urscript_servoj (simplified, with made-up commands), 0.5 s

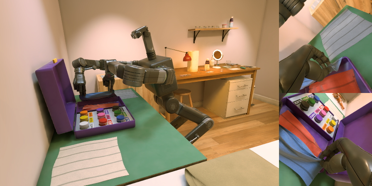R joints 109 19 -82 71 111 -69 -42, 599 11 101, 8 0 -100, 0 100 0, 0, tips 16 37 124, 25 52 126, 4 49 124, -11 42 56, -22 41 51. L joints 118 39 -90 120 104 -55 -10, 409 10 101, 9 0 -100, 0 100 0, 0, tips 15 -38 123, 23 -53 125, 5 -52 124, -10 -43 56, -22 -42 51. Torso joints 133. Base. Camera 545 1149 440, -28 -91 -31, -95 31 -4
right: servoj([1.8955, 0.3399, -1.4275, 1.2330, 1.9344, -1.2045, -0.7353])
right: rq_move(255)
right: set_thumb([0.016, 0.037, 0.124])
right: set_index([0.025, 0.052, 0.126])
right: set_middle([0.004, 0.049, 0.124])
right: set_ring([-0.011, 0.042, 0.056])
right: set_little([-0.022, 0.041, 0.051])
left: servoj([2.0633, 0.6722, -1.5679, 2.0978, 1.8226, -0.9536, -0.1710])
left: rq_move(255)
left: set_thumb([0.015, -0.038, 0.123])
left: set_index([0.023, -0.053, 0.125])
left: set_middle([0.005, -0.052, 0.124])
left: set_ring([-0.010, -0.043, 0.056])
left: set_little([-0.022, -0.042, 0.051])
set_torso([0.133])
set_base([0.000, 0.000, 0.0000])

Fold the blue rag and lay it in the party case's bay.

right: servoj([1.8565, 0.2504, -1.4700, 1.1908, 1.8998, -1.1244, -0.7189])
right: set_thumb([0.018, 0.059, 0.115])
right: set_index([0.021, 0.040, 0.120])
right: set_middle([0.005, 0.041, 0.119])
right: set_little([-0.021, 0.041, 0.051])
left: servoj([1.9964, 0.7994, -1.6054, 2.1582, 1.7891, -0.9297, -0.2619])
left: set_thumb([0.017, -0.057, 0.115])
left: set_index([0.021, -0.044, 0.121])
left: set_middle([0.005, -0.043, 0.119])
left: set_ring([-0.010, -0.043, 0.055])
left: set_little([-0.021, -0.041, 0.052])
set_base([0.000, 0.000, -0.0003])
